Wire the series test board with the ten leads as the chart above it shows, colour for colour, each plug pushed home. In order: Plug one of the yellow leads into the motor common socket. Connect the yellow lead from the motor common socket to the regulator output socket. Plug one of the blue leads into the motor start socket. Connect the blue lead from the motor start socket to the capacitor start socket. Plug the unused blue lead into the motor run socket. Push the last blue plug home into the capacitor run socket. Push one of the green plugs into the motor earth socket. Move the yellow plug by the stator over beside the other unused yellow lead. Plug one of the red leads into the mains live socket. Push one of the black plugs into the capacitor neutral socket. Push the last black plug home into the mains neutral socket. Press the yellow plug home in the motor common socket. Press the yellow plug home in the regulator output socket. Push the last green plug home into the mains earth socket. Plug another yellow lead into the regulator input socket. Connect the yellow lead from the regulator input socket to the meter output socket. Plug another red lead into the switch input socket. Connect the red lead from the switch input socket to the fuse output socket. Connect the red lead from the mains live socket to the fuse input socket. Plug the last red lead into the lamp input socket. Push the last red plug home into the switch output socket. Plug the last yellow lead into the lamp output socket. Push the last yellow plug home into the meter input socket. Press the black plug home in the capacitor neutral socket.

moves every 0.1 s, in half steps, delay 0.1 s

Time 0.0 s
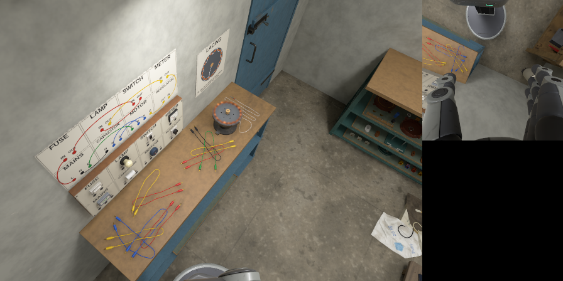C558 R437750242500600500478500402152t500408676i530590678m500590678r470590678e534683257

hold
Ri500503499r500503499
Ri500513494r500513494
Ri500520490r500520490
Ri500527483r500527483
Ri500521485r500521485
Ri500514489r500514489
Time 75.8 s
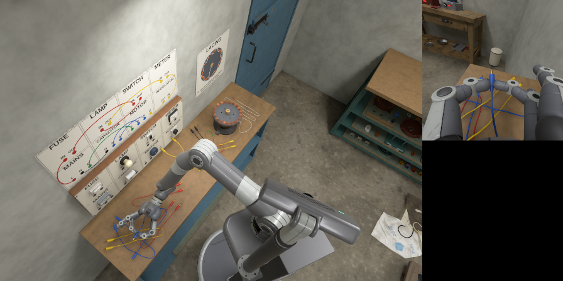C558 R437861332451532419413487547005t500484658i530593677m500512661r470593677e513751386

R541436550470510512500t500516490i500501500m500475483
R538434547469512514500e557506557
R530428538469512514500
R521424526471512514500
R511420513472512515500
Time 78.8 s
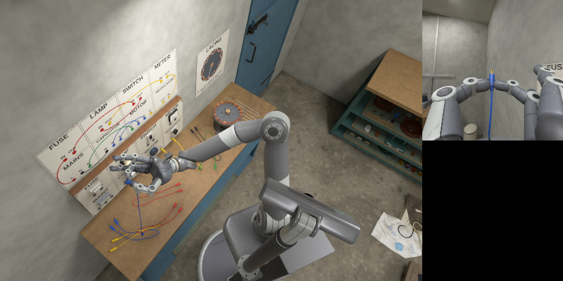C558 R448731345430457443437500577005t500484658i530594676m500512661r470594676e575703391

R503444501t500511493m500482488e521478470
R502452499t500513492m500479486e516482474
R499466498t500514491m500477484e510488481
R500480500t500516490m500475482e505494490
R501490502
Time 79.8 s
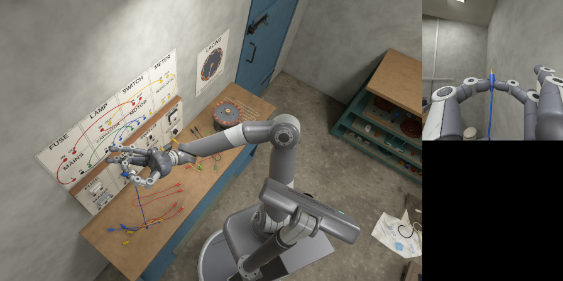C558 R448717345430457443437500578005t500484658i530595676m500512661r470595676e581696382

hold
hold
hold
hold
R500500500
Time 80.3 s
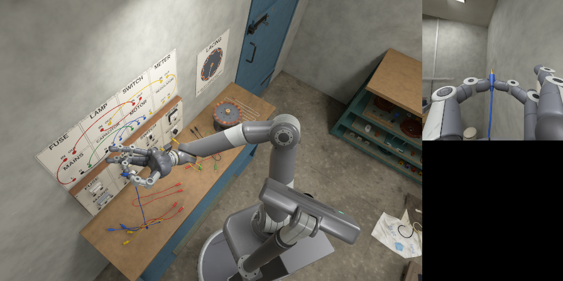C558 R448718345430457443437500578005t500484658i530595676m500512661r470595676e581696382

hold
hold
hold
hold
hold
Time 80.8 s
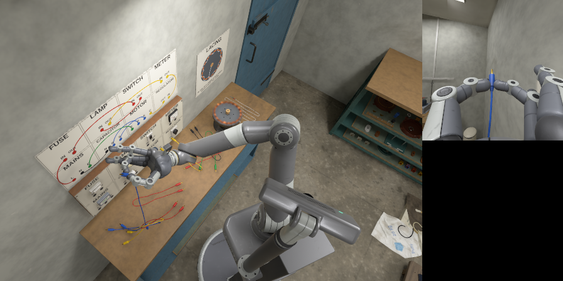C558 R448718345430457443437500578005t500484658i530595676m500512661r470595676e581696382

hold
hold
hold
hold
hold
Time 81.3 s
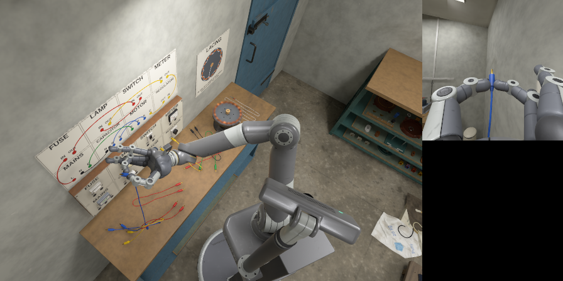C558 R448718345430457443437500578005t500484658i530595676m500512661r470595676e581696382

hold
hold
hold
hold
hold
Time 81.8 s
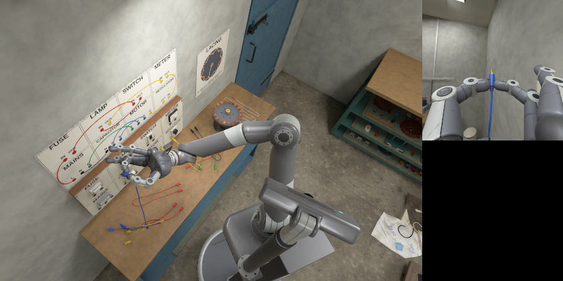C558 R448718345430457443437500578005t500484658i530595676m500512661r470595676e581696382

hold
hold
hold
hold
hold
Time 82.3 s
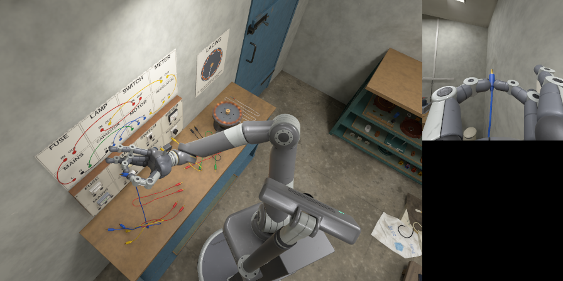C558 R448718345430457443437500578005t500484658i530595676m500512661r470595676e581696382

hold
hold
hold
hold
hold
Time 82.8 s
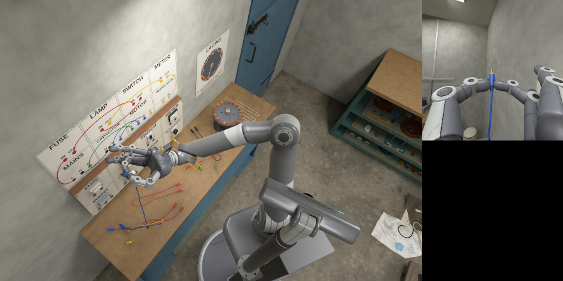C558 R448718345430457443437500578005t500484658i530595676m500512661r470595676e581696382

hold
hold
hold
hold
R499508498500502500500
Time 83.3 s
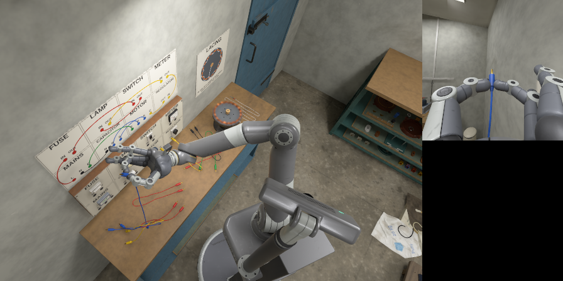C558 R448718345430457443437500578005t500484658i530595676m500512661r470595676e581696382

R498520494502504499500
R496536491503506497500
R495550487504508494500
R493560483505510491500
R493566481505512491500e480498493
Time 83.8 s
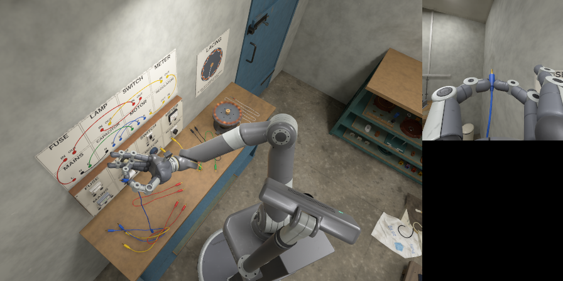C558 R447727343426460446441500581005t500484658i530595676m500512661r470595676e579697383

R493566481505512491500t500514491i500499500m500477484r500499500e476500494
R493566481505512491500t500516490m500475483e476504499
R493566483505512490500
R493566483506512489500i500501500
R498562490507510491500r500501500
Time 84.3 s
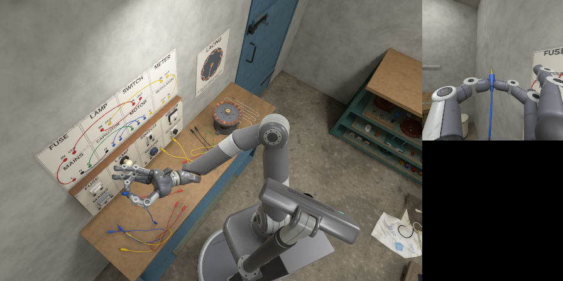C558 R445746338417469454451500587005t500484658i530594676m500512661r470594676e572698383

R506560500505510490500
R520552522505510490500t500514491i500499500m500477484
R533544541505510490500t500511493i500497501m500482488r500497501e519490493
R545538553505506490500t500508495m500486491e532484488
R548536563505502490500i500499500r500499501
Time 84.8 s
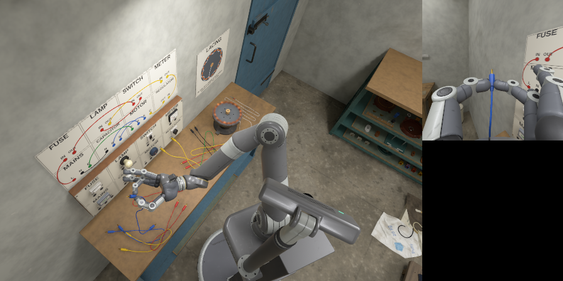C558 R450761344411478461460500591005t500484658i530593677m500512661r470593677e571700385

R549536569505500490500t500510494i500501500m500484490r500501500
R550534568505498490500t500511493i500502499m500481488
R550534566506496487500t500513492m500479486r500501499
R546534563506498487500t500514491m500477484
R539532556506502483500t500515490m500475482
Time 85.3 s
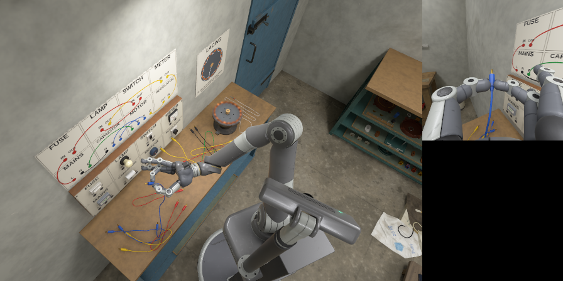C558 R463771362409490459459500591005t500484658i530594676m500512661r470594677e582698384

R532528548510506477500
R525526537512508471500
R523526532511512468500
R522526534511514468500
R522528534511514468500
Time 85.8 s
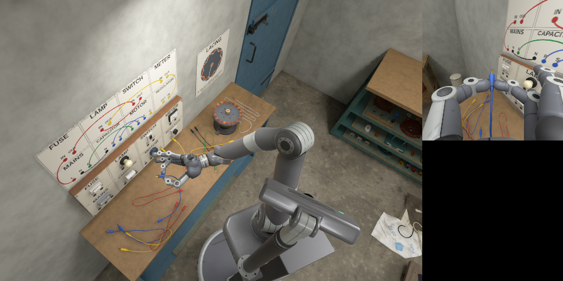C558 R471780375407516467467501594005t500484658i530594676m500512661r470594676e585690370

R523530536511514468500
R526532539509516468500
R528536543507518469500
R531538546505520470500
R532542550505520470500
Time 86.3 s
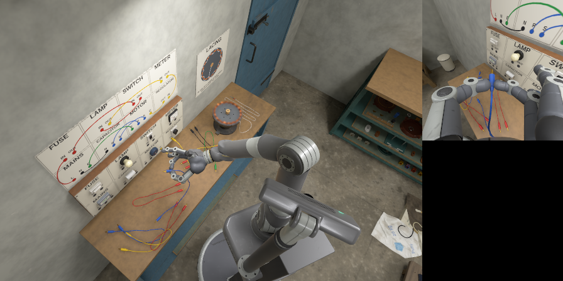C558 R479790386412545483482501598005t500484658i530594676m500512661r470594676e584684352

R533544551504520471500
R535546555502522473500
R537548556501524476500
R535546551500528478500
R532542543499530481500
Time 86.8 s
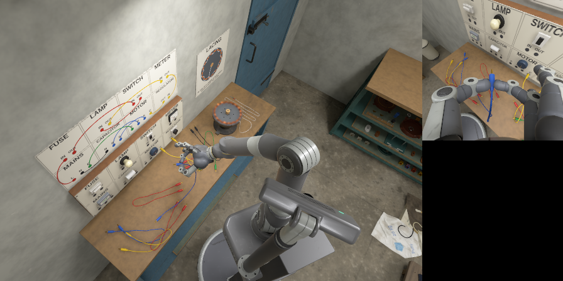C558 R488803402424565502503501600005t500484658i530594676m500512661r470594676e584684351

R528536532497530482500
R523532525497532482500
R520530522497534482500
R521530522497532482500
R525534525496532484500
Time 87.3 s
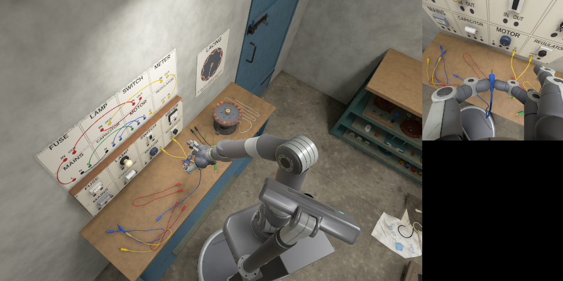C558 R496813411439577520533501594005t500484658i530594676m500512661r470594676e582684352

R527538530495532487500
R524536527496526491500
R521532522497520493500
R521528520498518494500
R519528521500516496500t500513492i500499501m500479486r500499501e462504502
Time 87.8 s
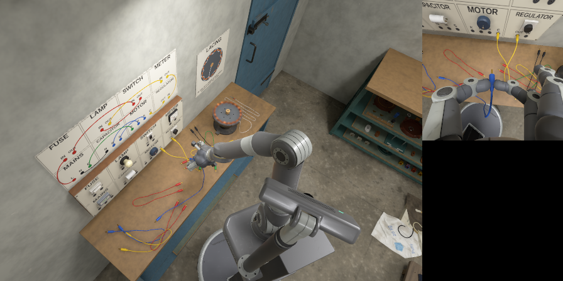C558 R503823418454583530555501583005t500484658i530594676m500512661r470594676e580686358

R519526521501516497500t500509494i500498501m500484490r500498501e460506503
R525528525499518498500t500509495m500485491e459506505
R523528525499516498500t500508495i500499500m500486491r500499500e464508506
R523528525501516497500m500487492e465512509
R529538531502520499500t500509495i500502499m500485491r500501500e459516521
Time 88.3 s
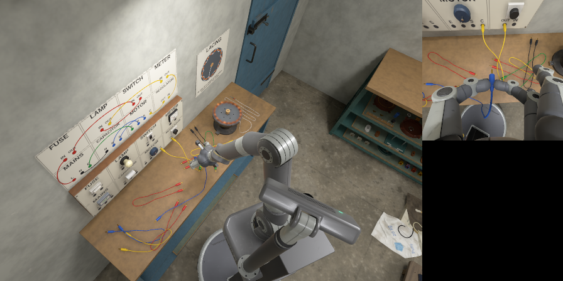C558 R508832425460585535567501574005t500484658i530592677m500512661r470592677e570688361

R539550540503522503500t500510494m500483489r500502500
R544556545509518505500t500512493m500480487
R544556545511512506500t500513491m500478485
R542548542512506508500t500515490m500476483
R541540540513506510500m500475482
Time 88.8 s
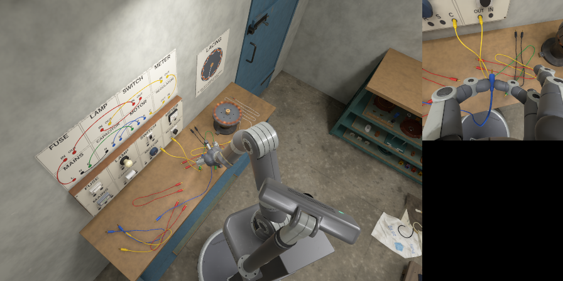C558 R519845436463581546578500563005t500484658i530594676m500512661r470595677e558696372

R539528539515506511500
R536518537515506511500
R533514534516506513500t500514491m500476484
R533514534518506514500t500515491e495544553
R529514531524506517500t500515490m500475482
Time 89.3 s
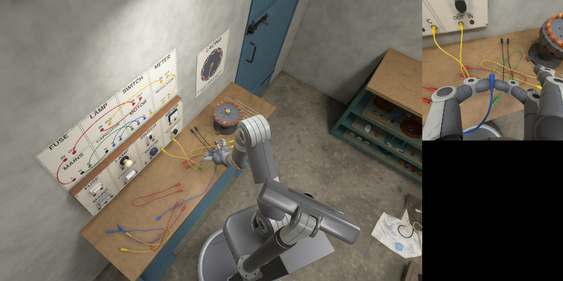C558 R529852447457569558581500559005t500484658i530594676m500512661r470594677e557706387

R526514528529506519500
R528514528530506521500
R530512527530506521500
R528512528529506519500
R527514530526506516500
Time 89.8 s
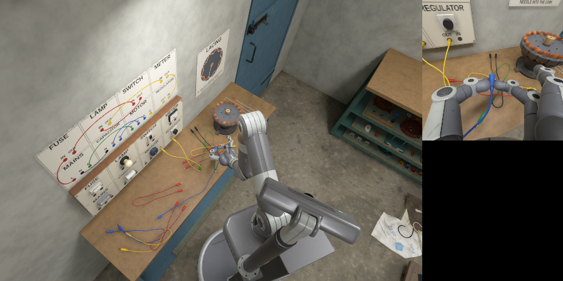C558 R537855456451544576584499554005t500484658i530594676m500512661r470594677e560724407

R530514533518504512500
R531512535509504507500e528540528
R530512533504506505500t500514491m500476484e515524516
R525512531503506501500t500511493i500498501m500481488r500498500
R520508524500504500500t500508495i500496502m500486492
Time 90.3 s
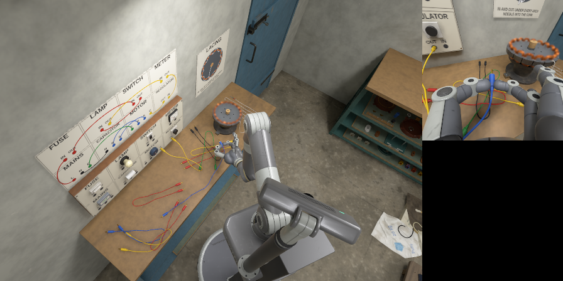C558 R545858465452531582587500550005t500484658i530594676m500512661r470594677e568738418

R513504516501504502500t500507496i500498501m500487493
R507502506i500501500
R501500502r500501500
hold
hold
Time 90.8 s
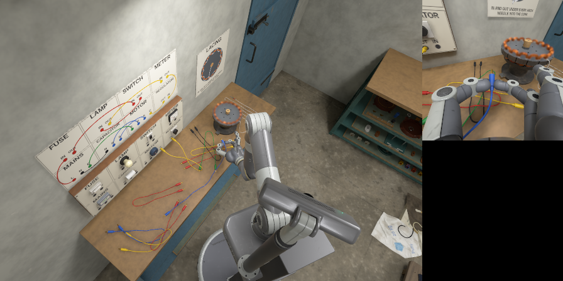C558 R547859469454530583588500548005t500484658i530593677m500512661r470593677e570740419

R500500500
Ri500501499r500501499
R499500498
R494498491499498498500
R485494482499496498500
R472490468499494496500
R462486457495494493500e465470477
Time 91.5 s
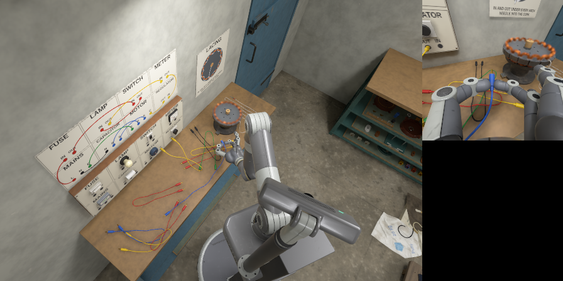C558 R546858467453531583587500549005t500484658i530594676m500512661r470594676e569739418

R460484458489494487500
R461484461485494482500
R467486466479496480500t500509495m500485491
R474488472474496478500t500510494m500483489
R472488472473496476500t500512493m500480487
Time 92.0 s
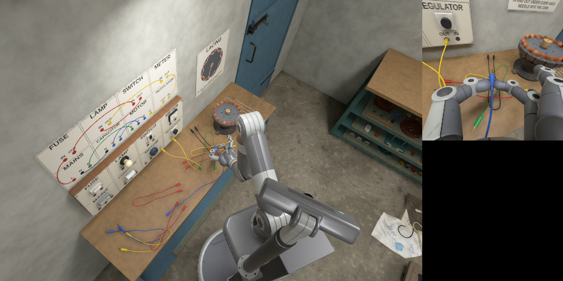C558 R536855456454546576584495554005t500484658i530594676m500512661r470594676e558725406

R471486470473498474500t500513492m500478485
R465484464473498474500t500515490m500476483e474428405
R456482455475496473500m500475482
R448480445479494474500
R444478438484492476500
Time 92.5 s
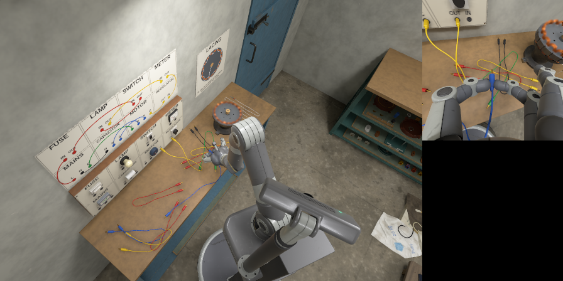C558 R527852446465572560580489559005t500484658i530594676m500512661r470594676e550705383

R440478435490492480500
R438478436494490485500
R439482438498490490500
R444484445502490493500
R448494460508488499500t500513492i500499501m500479486r500499501e467504453
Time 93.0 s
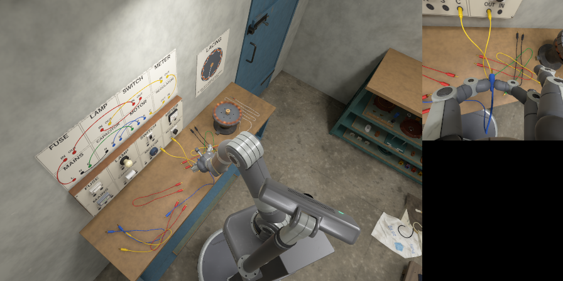C558 R511846428473582551572482567005t500484658i530594676m500512661r470594676e544697360

R451504480516488507500t500509494i500496502m500484490r500496502
R455516505520488514500t500509495i500497501m500485491r500497501
R459522521524486518500t500508495i500499500m500486491r500499500
R460526524526484522500t500510495i500502499m500484490r500502499
R458528525526484522500t500511493m500481488
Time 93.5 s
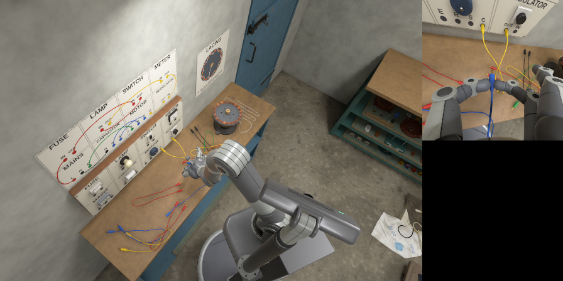C558 R497848424461571559565476572005t500484658i530591677m500512661r470591677e533704358

R457530528527484519500t500513492i500502499m500479486
R455530526527482519500t500514491m500477484r500501500
R448528520524484517500t500516490m500475482r500501500
R442528516520488512500i500501500e454574520
R433526509513492506500e461556500
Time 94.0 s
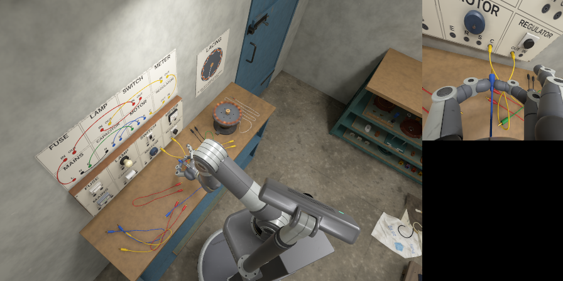C558 R484855431441548565559469575005t500484658i530594676m500512661r470594676e517725370

R425522506505494502500e470538490
R430518513503496501500
R440514517502498499500
R450512522
R460508524
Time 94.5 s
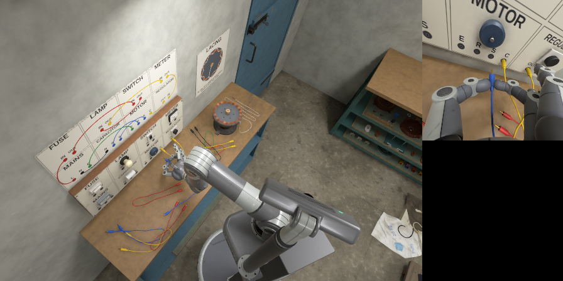C558 R465861434437542565555466576005t500484658i530595676m500512661r470594676e509735368

R473504519
R485502512
R494500507t500514491i500499500m500476484
R499500503t500511493i500497501m500481488r500498501
Rt500508496i500496502m500486492r500496502
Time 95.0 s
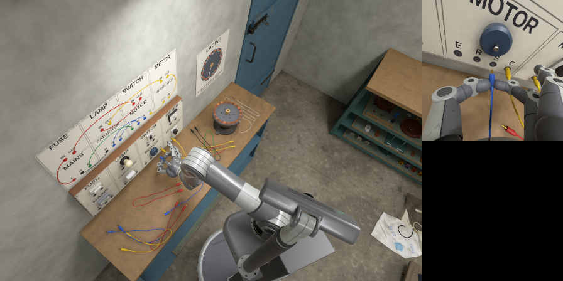C558 R458862439437542565555466576005t500484658i530594676m500512661r470594676e508738369

Rt500507496i500499501m500487492r500498501
Ri500501500r500501500
Ri500502499r500502499
hold
R496500501
R493502505500502500500
R492502507501502502500
